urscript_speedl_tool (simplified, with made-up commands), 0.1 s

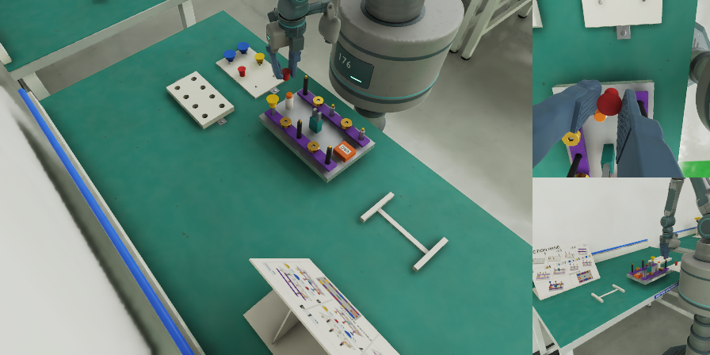R 40 696 792, -1 100 1, 94 1 33, 23. Base. Camera 1652, -3 84 54, 100 3 0

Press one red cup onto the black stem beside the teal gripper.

speedl(in_tool([-0.228, -0.034, -0.079, 0.00, 0.00, 0.00]), a=5)
rq_move(254)
set_base([0.000, 0.000, 0.00])
